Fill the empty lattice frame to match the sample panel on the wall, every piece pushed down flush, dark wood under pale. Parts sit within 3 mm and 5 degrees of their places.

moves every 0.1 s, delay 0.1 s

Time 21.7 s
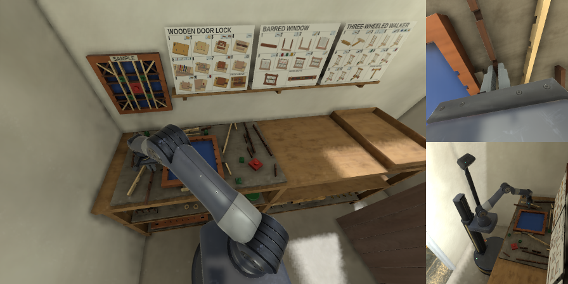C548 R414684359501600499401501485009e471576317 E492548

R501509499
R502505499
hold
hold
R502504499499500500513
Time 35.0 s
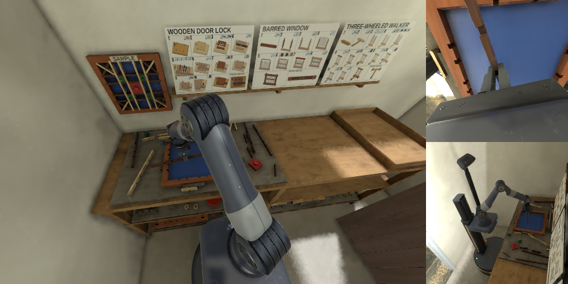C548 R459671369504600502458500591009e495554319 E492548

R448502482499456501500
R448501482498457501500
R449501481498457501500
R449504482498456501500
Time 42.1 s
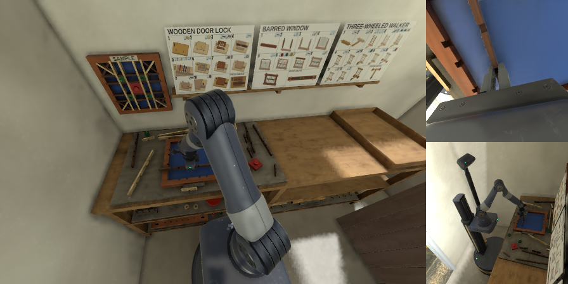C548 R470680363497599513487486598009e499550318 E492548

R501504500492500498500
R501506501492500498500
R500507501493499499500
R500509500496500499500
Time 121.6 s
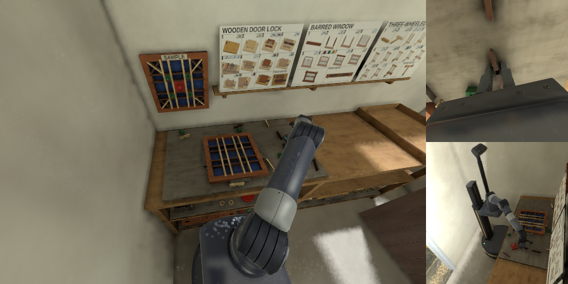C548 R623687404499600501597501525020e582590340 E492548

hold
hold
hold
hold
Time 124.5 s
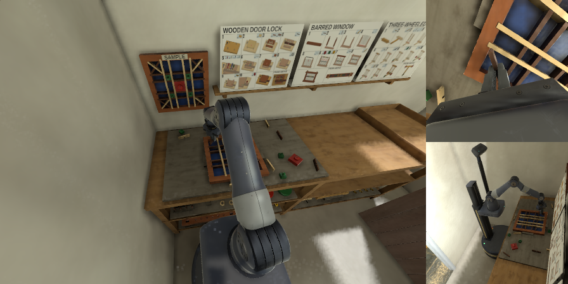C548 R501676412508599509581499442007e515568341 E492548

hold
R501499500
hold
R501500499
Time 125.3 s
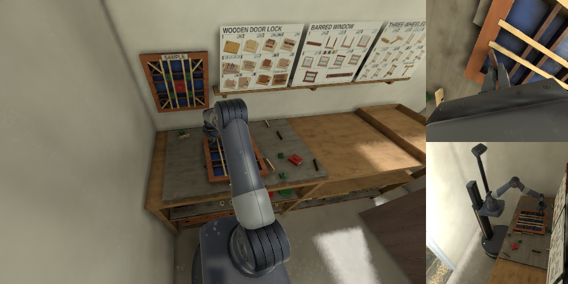C548 R500679413507599509581499442007e514569342 E492548

R499502497497500502500
R499505499496500503500
R499508500495500504500
R499509501496500504500
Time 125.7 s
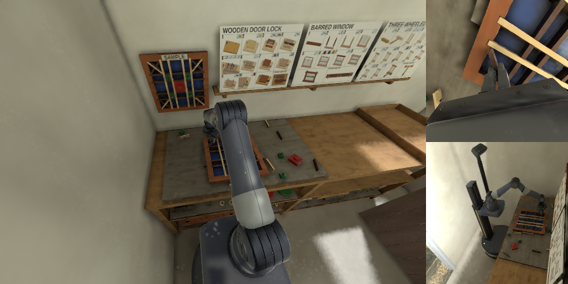C548 R500681412505600505581499442007e515571343 E492548

R499510501
R499510501499501501500
R499506501
hold
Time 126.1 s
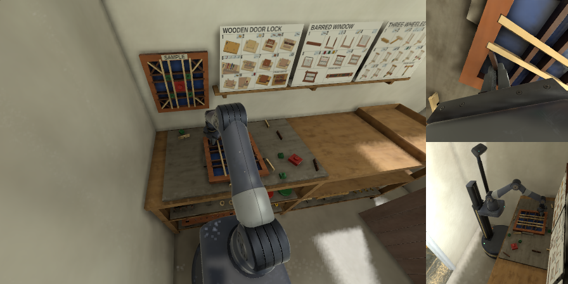C548 R500685413502600501581499441007e515576346 E492548

hold
R499501501501500500515
R499500501
R499499500
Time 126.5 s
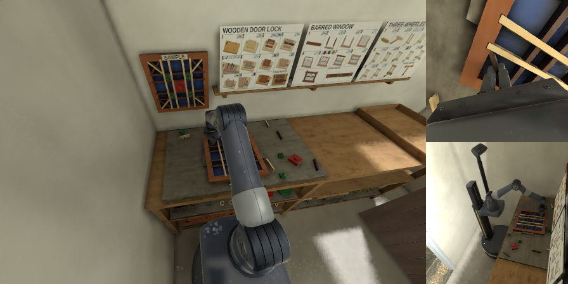C548 R499685413502600501581499441014e515576346 E492548

R500495499
R500482499
R496470500501501501500
R477470507503507503500
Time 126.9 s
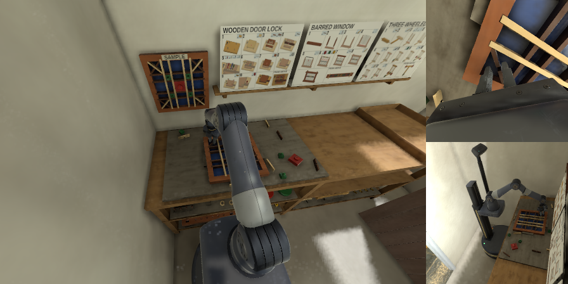C548 R499681413502600501581499441022e516574345 E492548

R456478515506514504500
R443490520508518505500
R439498521508520506500
R438502521508520507500
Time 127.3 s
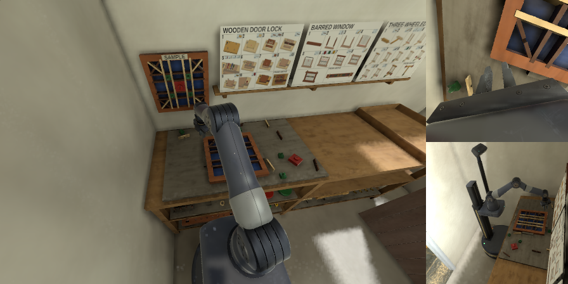C548 R479673420497599511566510425022e509574343 E492548

R441502520508519508500
R452502516507515507500
R467501511505511505500
R483500506
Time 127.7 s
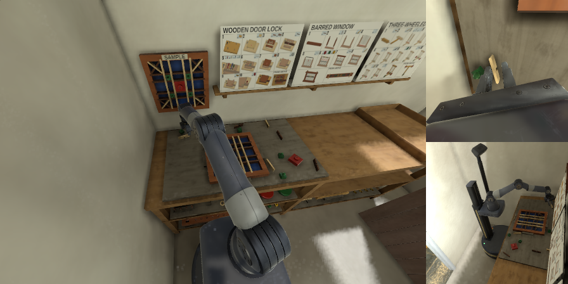C548 R456675428492597522544523413022e498586344 E492548

R495499502501501502500
R501499500
hold
hold
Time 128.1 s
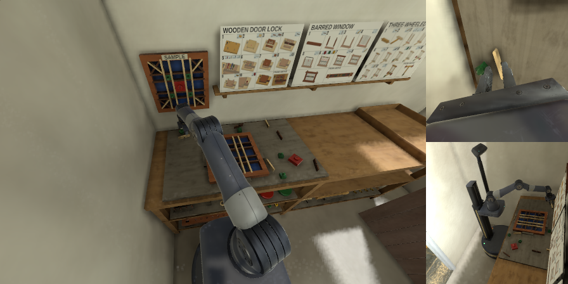C548 R453675429490597523540525412022e496588344 E492548

hold
R502499499
R503499499
hold
hold
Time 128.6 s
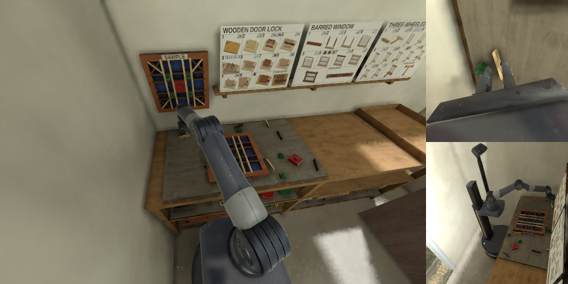C548 R454675429490597523541525412022e496588344 E492548

hold
R500512502500501500500
R498524505
R498527506500501500500
R498520505
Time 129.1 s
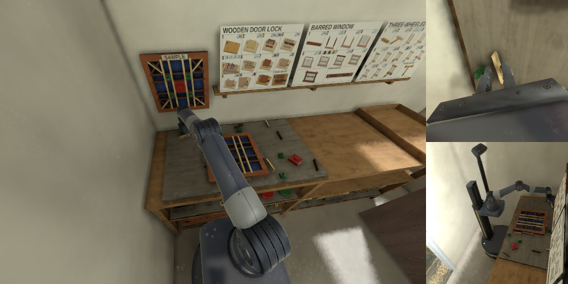C548 R453680430491597523540525412022e495593345 E492548

R500511502
hold
hold
hold
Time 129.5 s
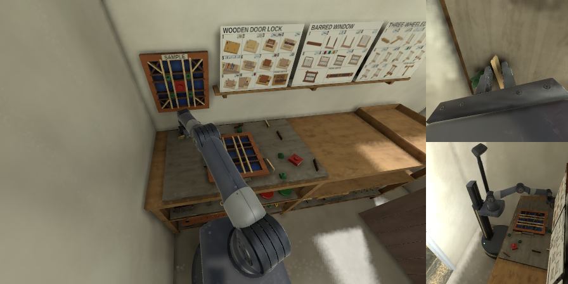C548 R453686431491597524539525412022e495599347 E492548

R501499499500500500478
hold
hold
hold
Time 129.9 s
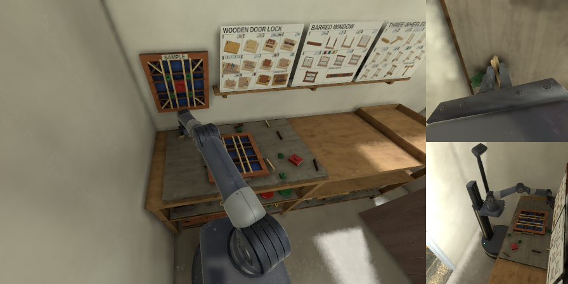C548 R453686431491597524539525412009e495599347 E492548

hold
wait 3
R501484498
R504470496500502500500
R518465491497509500500
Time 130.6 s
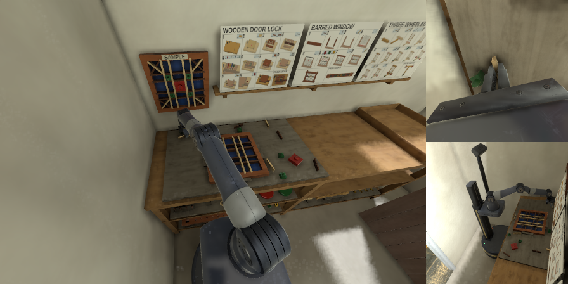C548 R453684431491597523539525412007e495597346 E492548

R534471484493517500500
R549481479490525501500
R558493476487531501500
R561499474486534503500
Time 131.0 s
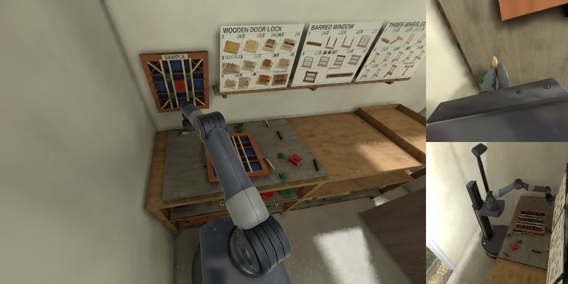C548 R465672426495598517517517403007e501582344 E492548

R561500474487534505500
R561500474488534507500
R556501477489531507500
R540507483492523506500
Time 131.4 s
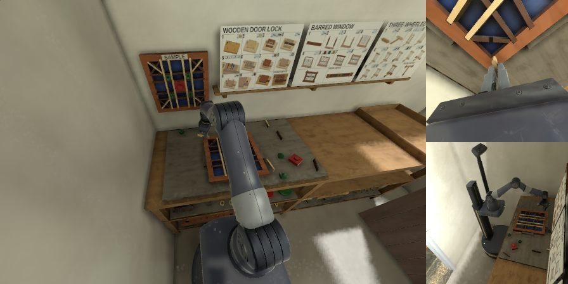C548 R492672415492600500466498406007e515571343 E492548

R525513489495515504500
R511509495
R504503498500502500500
hold
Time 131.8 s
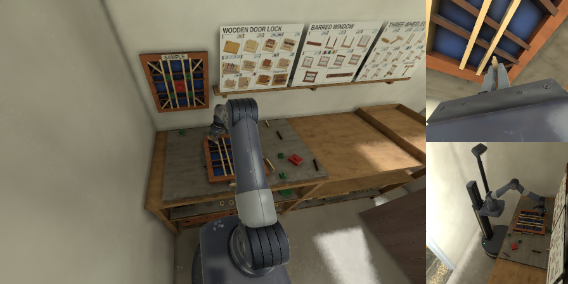C548 R503676410486599495445487418007e523569344 E492548

hold
hold
hold
R500502499
R501506499499499501500
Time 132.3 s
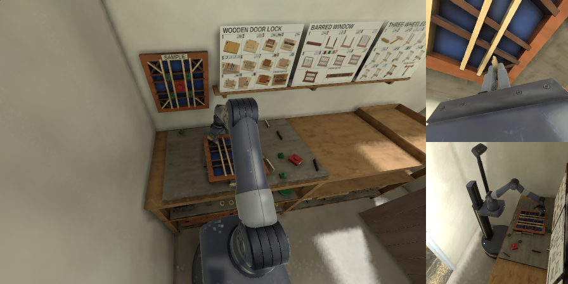C548 R504676410486599495444488418007e523569343 E492548

R501507499
R501506500
R501504499
R502503498501501500500
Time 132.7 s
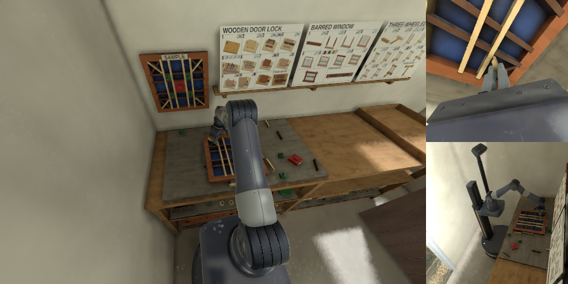C548 R504679410485599494445487417007e523571345 E492548

R503502498501504500500
R503501499501505499500
R502500499503502497500
R501501498505498495500
